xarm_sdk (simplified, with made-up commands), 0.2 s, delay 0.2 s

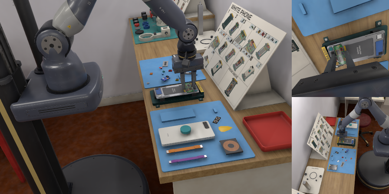R 513 0 40, 1 0 -100, -100 -2 -1, 29. Base. Camera 315 -914 593, 2 85 -53, 99 -10 -12
arm.set_servo_cartesian([512.7, -0.2, 39.9, -179.6, 0.1, -89.1])
arm.set_gripper_position(224)
base.move(0.0, 0.0, 0.0)

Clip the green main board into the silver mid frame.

arm.set_servo_cartesian([510.3, 7.9, 57.7, -179.4, 0.0, -86.1])
base.move(0.0, -0.1, 0.0)
